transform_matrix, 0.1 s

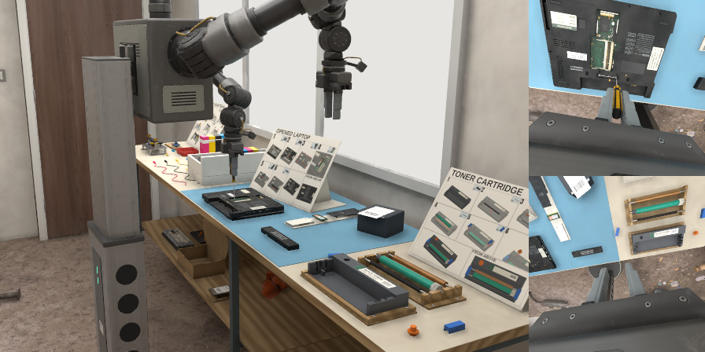R 448 -291 1242, 0 0 -100, -1 -100 0, 30. L 408 281 957, 1 1 -100, -13 -99 -1, 14. Base. Camera -498 -1609 1457, 47 85 -24, 88 -48 0
right matrix: 1.000 -0.005 0.002 0.448 -0.005 -1.000 -0.001 -0.291 0.002 0.001 -1.000 1.242; gripper: 0.030
left matrix: 0.992 -0.127 0.005 0.408 -0.127 -0.992 0.007 0.281 0.004 -0.007 -1.000 0.957; gripper: 0.014
base: 0.000 0.000 0.000

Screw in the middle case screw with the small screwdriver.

right matrix: 1.000 -0.005 0.001 0.449 -0.005 -1.000 -0.001 -0.291 0.001 0.001 -1.000 1.242
left matrix: 0.826 -0.563 0.002 0.409 -0.563 -0.826 -0.003 0.283 0.003 0.001 -1.000 0.955; gripper: 0.000
